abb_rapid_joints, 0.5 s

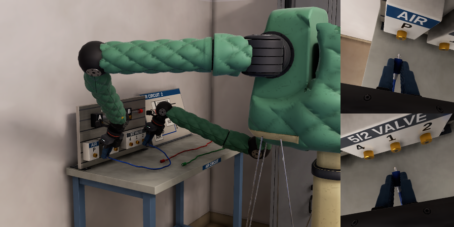R joints 23 20 -17 100 19 -84 24, 857 -254 875, 51 5 -86, -5 -99 -9, 13. L joints 92 26 -124 94 -127 45 -91, 874 61 876, 48 -10 -87, -5 -99 9, 13. Torso joints 795. Base. Camera -378 1593 1381, 50 -85 -16, -86 -51 0
T_ROB_R: MoveAbsJ [22.5,20.2,-17.3,99.6,18.8,-84.1,24.5], vmax, fine, tool0;
T_ROB_R: g_MoveTo 13.2;
T_ROB_L: MoveAbsJ [91.7,26.2,-124.0,94.1,-127.1,44.9,-90.6], vmax, fine, tool0;
T_ROB_L: g_MoveTo 13.2;
Set_torso [794.9];
Set_base [0.0,0.0,0.0];

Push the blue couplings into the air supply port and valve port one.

T_ROB_R: MoveAbsJ [24.3,20.1,-17.0,96.9,19.9,-84.0,23.4], vmax, fine, tool0;
T_ROB_R: g_MoveTo 0.3;
T_ROB_L: MoveAbsJ [91.5,25.4,-123.9,91.1,-124.9,43.6,-93.2], vmax, fine, tool0;
T_ROB_L: g_MoveTo 0.1;
Set_base [0.0,-0.1,0.0];
